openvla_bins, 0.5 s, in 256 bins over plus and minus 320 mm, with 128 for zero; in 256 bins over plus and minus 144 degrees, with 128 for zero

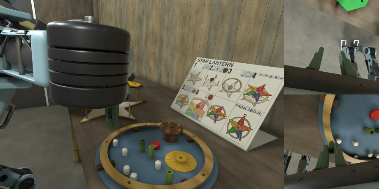R -101 82 576, -2 95 30, 86 17 -48, 14. L -573 -147 1027, -4 96 29, 57 26 -78, 40. Base. Camera 338, 3 -95 -30

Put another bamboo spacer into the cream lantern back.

98 109 169 128 123 126 0 128 128 128 128 128 128 92 128 128 128
